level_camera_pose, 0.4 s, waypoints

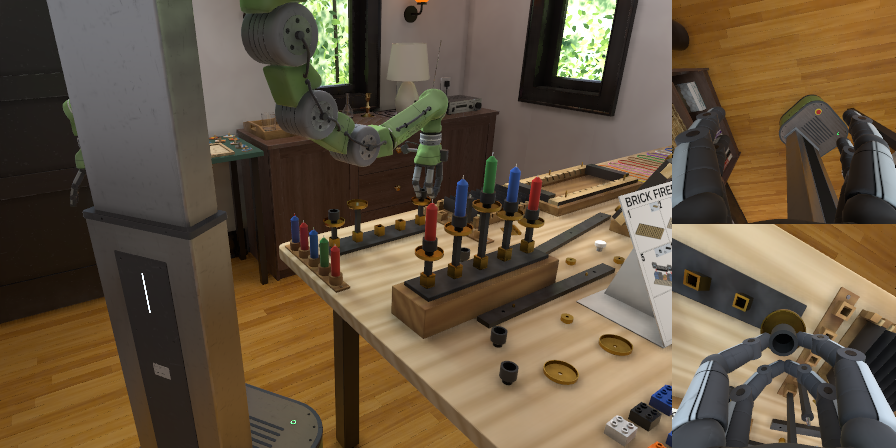R 261 484 1343, 0 100 -1, 55 0 83, 23, tips 18 -20 146, 18 19 146, -18 5 146, -18 -5 146. L -689 471 1322, 0 100 0, 94 0 33, 126, tips 18 74 147, 18 -74 147, -18 -74 147, -18 74 147. Base. Camera 599, -1 40 92, 100 2 0
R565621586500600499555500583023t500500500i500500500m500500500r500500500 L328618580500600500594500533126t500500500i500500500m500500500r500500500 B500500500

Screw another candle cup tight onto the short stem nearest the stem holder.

R563621584500600499594500535008t500516494i500475489m500474485r500526485
